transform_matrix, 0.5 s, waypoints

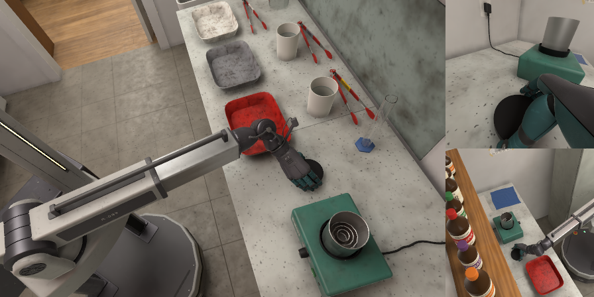R 597 598 17, 38 35 -86, 76 -64 8, 93, tips 17 -10 121, 21 100 120, 4 101 123, -12 103 118, -28 98 100. Camera 655 152 903, -36 38 -85, 86 50 -14
matrix: 0.523 0.761 0.383 0.597 0.682 -0.644 0.348 0.598 0.511 0.079 -0.856 0.017; gripper: 0.093; thumb: 0.017 -0.010 0.121; index: 0.021 0.100 0.120; middle: 0.004 0.101 0.123; ring: -0.012 0.103 0.118; little: -0.028 0.098 0.100

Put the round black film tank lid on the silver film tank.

matrix: 0.524 0.760 0.384 0.597 0.681 -0.644 0.347 0.598 0.511 0.079 -0.856 0.018; gripper: 0.036; thumb: 0.017 0.033 0.121; index: 0.021 0.077 0.124; middle: 0.005 0.086 0.124; ring: -0.013 0.095 0.119; little: -0.028 0.095 0.102
